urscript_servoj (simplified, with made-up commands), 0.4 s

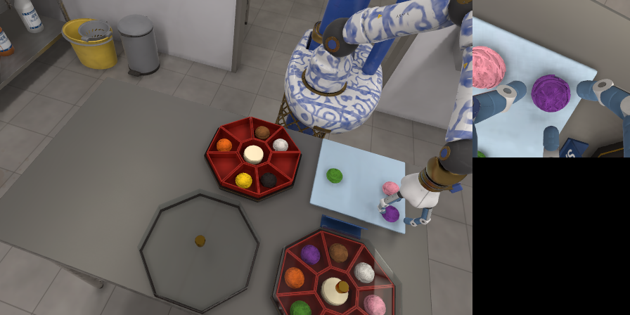R joints -64 44 -43 97 36 53 14, 472 268 48, 1 0 -100, 99 -13 1, 58, tips 0 -37 147, 32 19 146, -32 18 147. Torso joints 534. Base. Camera 937 -99 757, -55 -11 -83, -30 95 7
servoj([-1.1131, 0.7733, -0.7580, 1.6908, 0.6327, 0.9308, 0.2363])
rq_move(150)
set_thumb([0.000, -0.037, 0.147])
set_index([0.032, 0.019, 0.146])
set_middle([-0.032, 0.018, 0.147])
set_torso([0.534])
set_base([0.000, 0.000, 0.0000])

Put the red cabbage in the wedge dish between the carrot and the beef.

servoj([-1.0925, 0.8054, -0.7279, 1.6991, 0.6565, 0.8885, 0.2192])
rq_move(175)
set_thumb([0.000, -0.030, 0.145])
set_index([0.025, 0.015, 0.144])
set_middle([-0.024, 0.013, 0.144])
